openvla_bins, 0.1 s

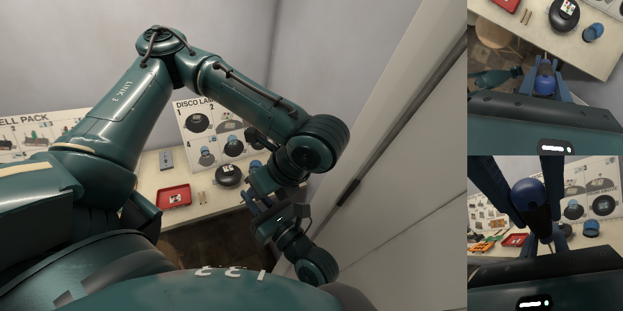R 45 102 430, -54 -54 65, 84 -34 41, 27. L 60 82 382, -23 47 85, 84 -35 42, 33. Base. Head 33 40. Camera 494, 0 -77 -64

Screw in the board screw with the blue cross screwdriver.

128 128 128 128 128 128 115 128 127 127 128 128 128 1 128 128 128 128 128
